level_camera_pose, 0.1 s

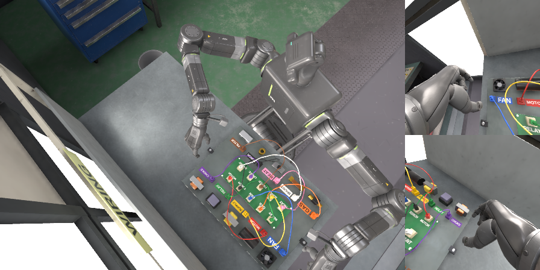R -9 986 287, 23 96 -14, -58 2 -81, 38, tips 15 10 125, 15 83 125, 6 44 74, -10 40 66, -21 39 60. L 350 967 -136, -16 99 7, 31 -1 95, 38, tips 15 -11 125, 15 -83 125, 7 -44 74, -10 -40 66, -21 -40 60. Base. Camera 1169, -1 94 33, 100 1 0
R498747322523596486442502419038t500500500i500500500m500500500r500500500l500500500 L588742216484599507531499595038t500500500i500500500m500500500r500500500l500500500 B500500500

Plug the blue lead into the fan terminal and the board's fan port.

R487747335521596480425502434038r500500499 L586742217484599506531499595038r500500499l499500500
